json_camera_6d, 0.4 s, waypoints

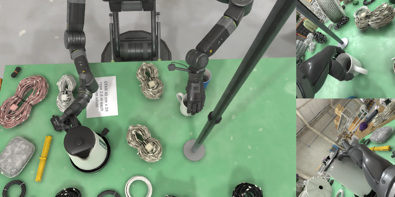R -276 116 1126, 42 78 -47, -91 36 -22, 0, tips 64 95 80, 23 82 105, 5 78 110, -13 74 105, -31 65 90. L 183 17 1261, 0 40 92, -3 -92 40, 72, tips 16 -5 124, 21 -91 125, 4 -93 125, -12 -88 122, -28 -89 109. Camera 1250, -1 -40 -92
{"right": {"position": [-0.276, 0.116, 1.126], "rotation": [0.001, -0.517, -0.856, -0.909, 0.356, -0.216], "gripper": 0.000, "thumb": [0.064, 0.095, 0.080], "index": [0.023, 0.082, 0.105], "middle": [0.005, 0.078, 0.110], "ring": [-0.013, 0.074, 0.105], "little": [-0.031, 0.065, 0.090]}, "left": {"position": [0.183, 0.017, 1.261], "rotation": [-1.000, 0.028, -0.008, -0.029, -0.916, 0.399], "gripper": 0.072, "thumb": [0.016, -0.005, 0.124], "index": [0.021, -0.091, 0.125], "middle": [0.004, -0.093, 0.125], "ring": [-0.012, -0.088, 0.122], "little": [-0.028, -0.089, 0.109]}}

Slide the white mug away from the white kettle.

{"right": {"position": [-0.273, 0.113, 1.133], "rotation": [-0.007, -0.462, -0.887, -0.909, 0.372, -0.186], "gripper": 0.000, "thumb": [0.064, 0.096, 0.080], "index": [0.023, 0.080, 0.105], "middle": [0.005, 0.085, 0.111], "ring": [-0.013, 0.078, 0.106], "little": [-0.032, 0.069, 0.091]}, "left": {"position": [0.218, 0.020, 1.244], "rotation": [-1.000, 0.027, -0.011, -0.029, -0.916, 0.401], "gripper": 0.057, "thumb": [0.015, -0.010, 0.124], "index": [0.021, -0.088, 0.125], "middle": [0.005, -0.090, 0.125], "ring": [-0.013, -0.088, 0.122], "little": [-0.028, -0.089, 0.109]}}
